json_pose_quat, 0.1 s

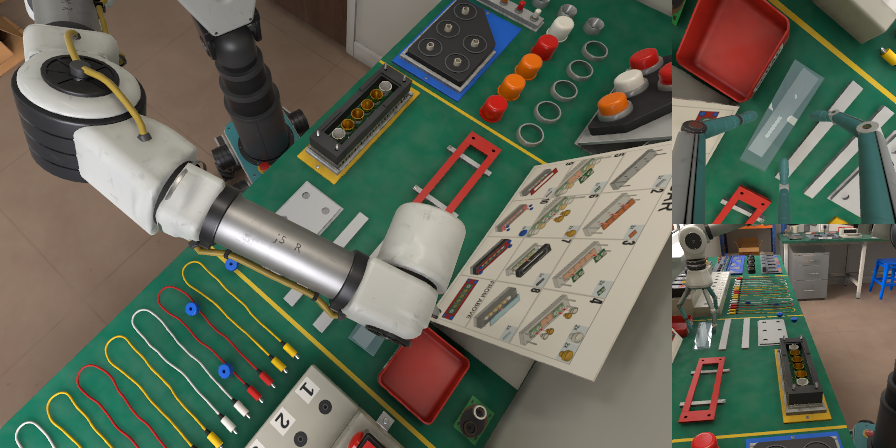R 700 -5 823, 0 1 -100, -91 -42 0, 92, tips 0 -53 200, 45 26 200, -45 26 200. Base. Camera 756 -139 1483, -31 17 -93, 50 87 -1
{"arm": {"position": [0.700, -0.005, 0.823], "rotation": [0.003, -0.841, 0.541, 0.001], "gripper": 0.092, "thumb": [0.000, -0.053, 0.200], "index": [0.045, 0.026, 0.200], "middle": [-0.045, 0.026, 0.200]}, "base": [0.000, 0.000, 0.000]}

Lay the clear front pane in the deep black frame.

{"arm": {"position": [0.700, -0.005, 0.820], "rotation": [0.003, -0.841, 0.541, 0.000], "index": [0.045, 0.027, 0.200]}}
